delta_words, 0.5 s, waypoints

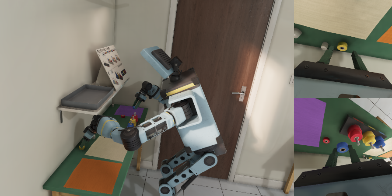R -46 671 1696, -43 87 -25, 51 0 -86, 34. L -345 759 1198, -48 87 9, -18 0 -98, 58. Base. Camera 804, 3 33 95, 100 -9 0

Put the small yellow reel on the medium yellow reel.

R left 11 up 21 near 86 ccw 8 close 5 L left 14 down 25 away 3 tipaway 0 close 6 B500500500
